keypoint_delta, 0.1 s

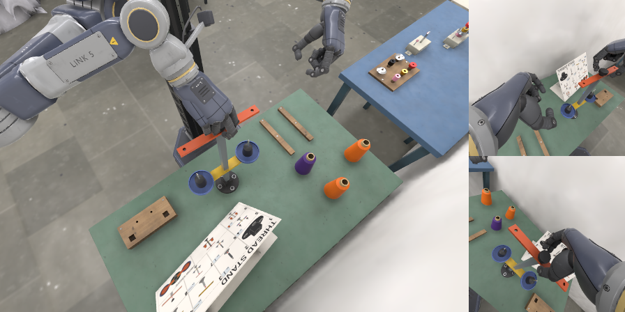R -44 451 277, -1 100 2, 78 2 -63, 39, tips 15 19 124, 24 73 125, 6 74 125, -10 40 62, -21 39 57. L 158 437 428, -57 79 -23, -38 0 93, 23, tips 17 -20 107, 17 -73 108, 6 -44 74, -10 -40 66, -21 -39 60. Base. Camera 900, -1 92 40, 100 1 0

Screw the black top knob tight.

R501500500485500478516499518t500500500i500500500m500500500r500500502l500500501 L501500500498501504501501495t500500500i500500500m500500500r500500500l500500500 B500500500
